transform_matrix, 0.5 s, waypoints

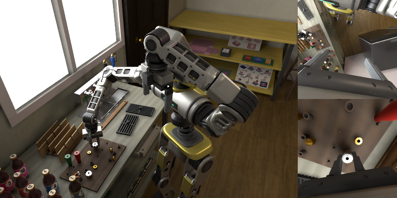R 374 -364 42, 0 1 -100, 94 -33 0, 30. L 281 136 643, 0 0 -100, 0 100 0, 110. Base. Camera 665 661 1124, -45 -67 -59, -82 57 -1
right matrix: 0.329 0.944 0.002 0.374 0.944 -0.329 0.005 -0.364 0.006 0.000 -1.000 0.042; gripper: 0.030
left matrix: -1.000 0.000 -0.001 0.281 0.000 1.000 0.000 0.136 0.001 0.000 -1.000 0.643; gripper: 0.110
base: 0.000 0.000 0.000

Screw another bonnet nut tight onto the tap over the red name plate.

right matrix: 0.263 0.965 0.002 0.297 0.965 -0.263 0.000 -0.491 0.000 0.002 -1.000 0.172; gripper: 0.000
left matrix: -1.000 0.000 0.000 0.280 0.000 1.000 0.000 0.136 0.000 0.000 -1.000 0.643
